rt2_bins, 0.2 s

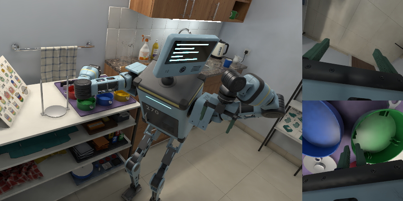R 123 -549 69, 0 0 -100, 99 10 0, 14. L 305 341 425, 0 0 -100, 0 100 0, 110. Base. Camera 1134 427 921, -78 -38 -50, -53 82 20

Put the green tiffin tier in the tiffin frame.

0 128 128 117 128 128 128 222 128 128 128 128 128 128 0 128 128 128
